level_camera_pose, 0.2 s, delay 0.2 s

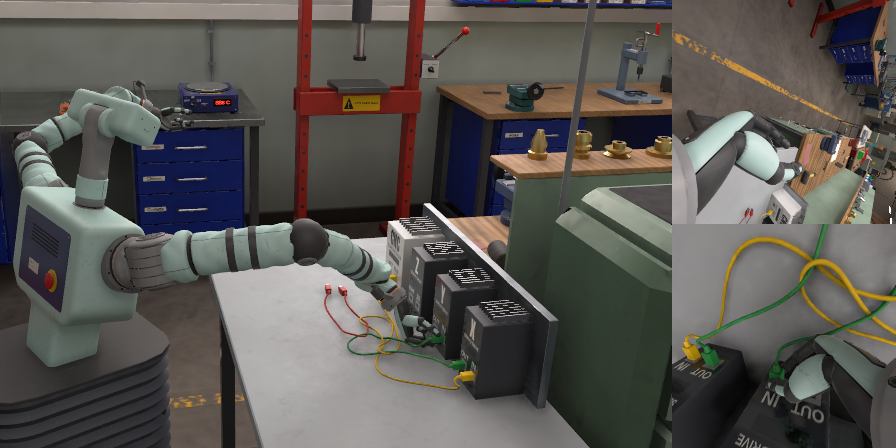R 258 868 1577, 86 2 -51, -2 100 0, 1, tips 16 30 103, 13 50 105, 5 38 53. L -409 572 2316, 98 -17 -1, -16 -90 -41, 13, tips 13 -21 104, 13 -58 105, 5 -36 62. Base. Camera 914, 1 36 93, 100 -4 0
R564717644586502449498600500001t500500500i500500500m500500500 L398643829598483499484410459013t500500500i500500500m500500500 B500500500

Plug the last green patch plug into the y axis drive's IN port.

R565717644586501450498600500004t498494501i500504500m500499508 L398643829599483499484410459013
